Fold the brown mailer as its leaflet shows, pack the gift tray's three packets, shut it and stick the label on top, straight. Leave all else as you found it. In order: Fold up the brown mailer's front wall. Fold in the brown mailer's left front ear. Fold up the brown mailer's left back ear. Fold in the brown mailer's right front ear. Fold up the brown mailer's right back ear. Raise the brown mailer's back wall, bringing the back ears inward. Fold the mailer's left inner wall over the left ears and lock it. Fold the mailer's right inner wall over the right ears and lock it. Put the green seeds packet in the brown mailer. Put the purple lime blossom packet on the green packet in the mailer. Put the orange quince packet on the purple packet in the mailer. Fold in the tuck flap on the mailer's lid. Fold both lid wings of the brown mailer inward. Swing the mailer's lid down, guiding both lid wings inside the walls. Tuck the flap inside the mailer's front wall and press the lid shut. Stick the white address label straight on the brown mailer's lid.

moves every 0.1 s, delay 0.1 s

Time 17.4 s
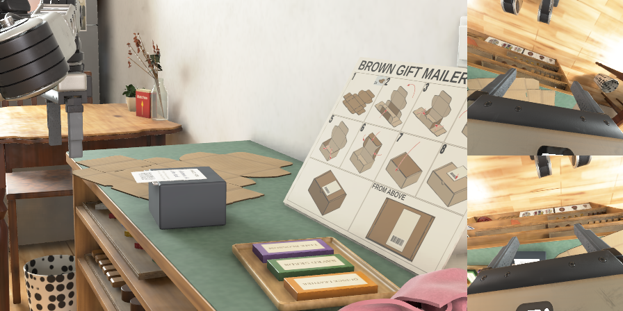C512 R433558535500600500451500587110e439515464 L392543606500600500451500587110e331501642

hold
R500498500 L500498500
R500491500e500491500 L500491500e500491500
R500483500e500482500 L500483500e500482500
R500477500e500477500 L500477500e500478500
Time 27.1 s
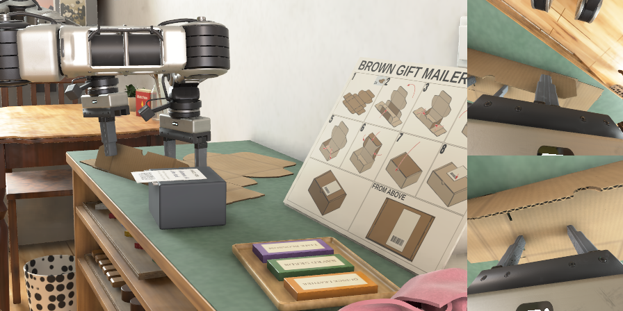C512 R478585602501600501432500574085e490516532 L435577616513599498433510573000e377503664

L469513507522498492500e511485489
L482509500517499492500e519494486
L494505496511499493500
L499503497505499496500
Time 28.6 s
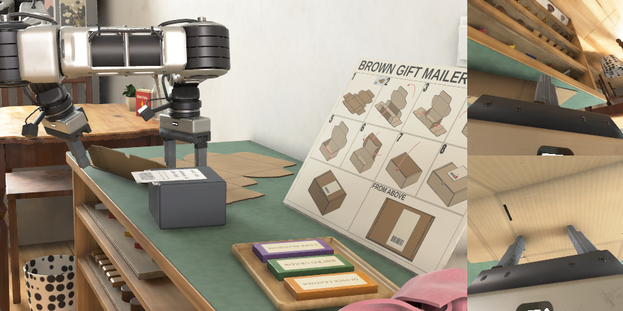C512 R478585602501600501432500574085e490516532 L424582620532590530433500574000e380498661

L532493515486509490500
L535495502484508495500
L535498492483505500500e504501499
L530500484487502505500
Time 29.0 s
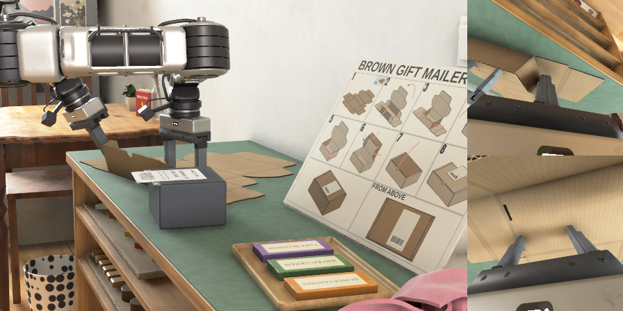C512 R478585602501600501432500574085e490516532 L437579627548588507445524580000e365500669

L523502480493500509500
L514505476497499511500
L507506474500498510500
L501507478502498508500
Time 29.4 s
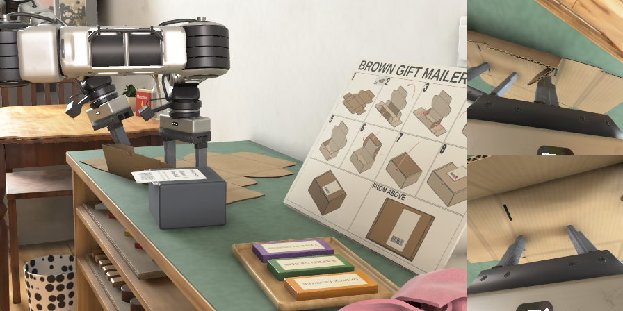C512 R478585602501600501432500574085e490516532 L447579619537593495442527577000e376499663

L499506485502498505500
L499504493501499503500
L500500499
L502491508499501498500
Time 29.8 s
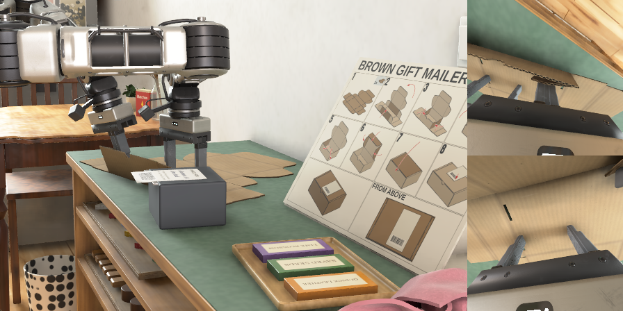C512 R478585602501600501432500574085e490516532 L447581611529596498438520576000e384499658

L503481517498502494500
L498473525498502490500
L493468529500502488500e456486518
L488465524503501490500e459482512
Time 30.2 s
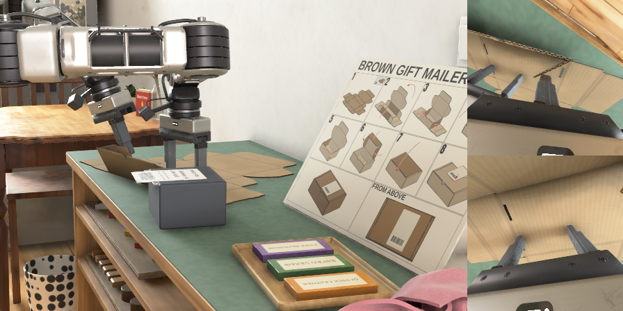C512 R478585602501600501432500574085e490516532 L447574618537593496442527577000e375496663

L488468520505500493500e467484506
L497486529505499500500e482493503
L507506543505498507500e498502501
L513516551505497510500
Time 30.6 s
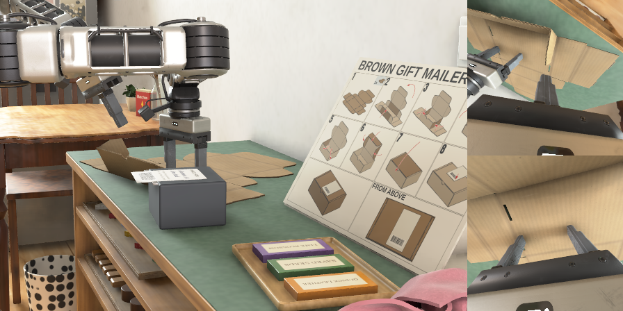C512 R478585602501600501432500574085e490516532 L443562629546589501445528579000e361491667

L513519551506496510500
L513523545506496509500
L513528538505496509500
L511532526505496510500
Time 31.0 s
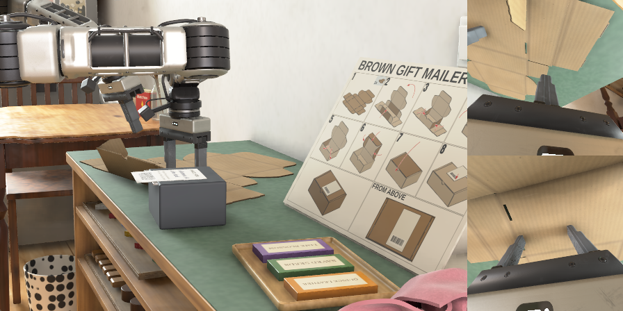C512 R478585602501600501432500574085e490516532 L448570650533594510438513578000e366495667

L508531515505497509500
L505521507504498505500
L503509502
hold
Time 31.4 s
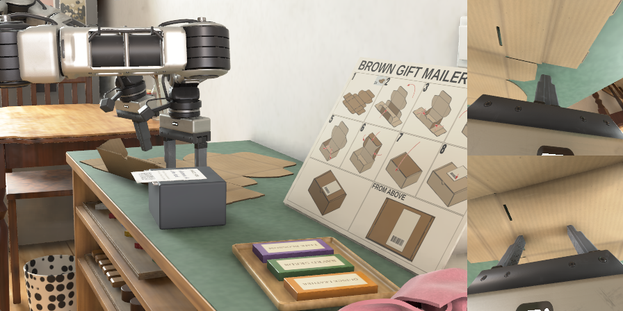C512 R478585602501600501432500574085e490516532 L452581658521596518434500575000e376501664

L501502500
hold
hold
L501507499
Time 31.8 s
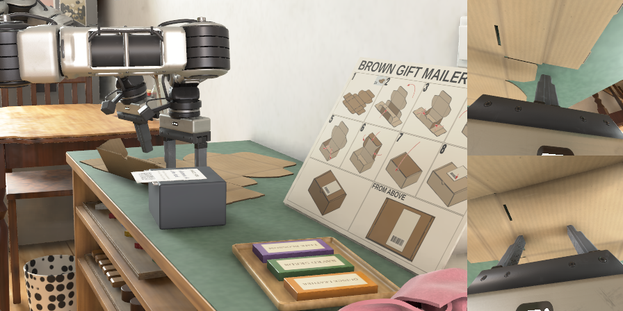C512 R478585602501600501432500574085e490516532 L452582658521596518434500575000e376501664

L503513497
L505511495
L507504493
L506500494e508497495
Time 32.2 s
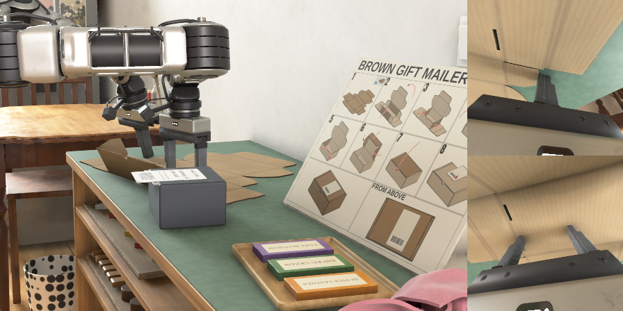C512 R478585602501600501432500574085e490516532 L453585657521596518434500575000e378503664

L505497496
L505492496
L506486495
L509481491
